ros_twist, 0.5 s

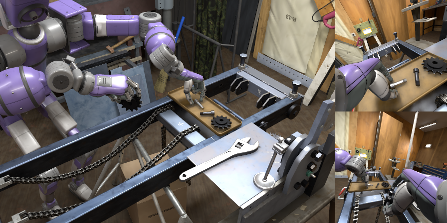R 570 37 977, 0 51 -86, 74 58 34, 35, tips 15 13 124, 15 81 125, 7 45 63, -10 43 56. L 616 335 822, 26 -9 -96, -34 -94 -1, 15, tips 16 -26 124, 15 -69 126, 6 -43 74, -10 -40 66. Base. Camera 1203 -507 1555, -52 60 -61, 76 65 -1

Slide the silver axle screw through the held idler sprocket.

right_twist: {linear: {x: 0.000, y: 0.000, z: 0.000}, angular: {x: 0.00, y: 0.00, z: 0.00}}
right_gripper: {position: 0.020}
right_thumb: {thumb_x: -0.002, thumb_y: 0.000, thumb_z: 0.000}
right_index: {index_x: 0.000, index_y: 0.000, index_z: 0.000}
right_middle: {middle_x: 0.000, middle_y: 0.000, middle_z: 0.000}
right_ring: {ring_x: 0.000, ring_y: 0.000, ring_z: 0.000}
left_twist: {linear: {x: 0.001, y: 0.001, z: -0.003}, angular: {x: 0.00, y: 0.00, z: 0.00}}
left_gripper: {position: 0.008}
left_thumb: {thumb_x: -0.002, thumb_y: -0.011, thumb_z: 0.000}
left_index: {index_x: 0.000, index_y: 0.014, index_z: -0.002}
left_middle: {middle_x: 0.000, middle_y: 0.000, middle_z: 0.000}
left_ring: {ring_x: 0.000, ring_y: 0.000, ring_z: 0.000}
cmd_vel: {linear: {x: 0.000, y: 0.000}, angular: {z: 0.000}}
